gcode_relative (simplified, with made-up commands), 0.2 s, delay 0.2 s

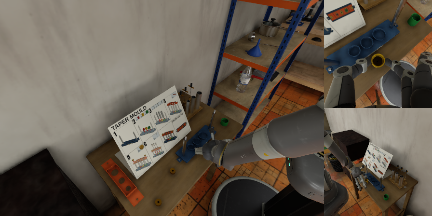R 438 12 56, 23 -56 -80, -88 -46 7, 34, tips 0 -30 176, 30 117 164, 0 27 178, -30 120 160. Base. Camera 449 552 822, 30 -65 -69, -91 -41 -1

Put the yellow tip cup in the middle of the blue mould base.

G91 G1 X28.9 Y-15.2 Z2.0 A-0.2 B0.0 C0.8 S19.0
M100 (index) 0.0 -1.3 1.5
M100 (ring) 0.0 -3.2 2.3
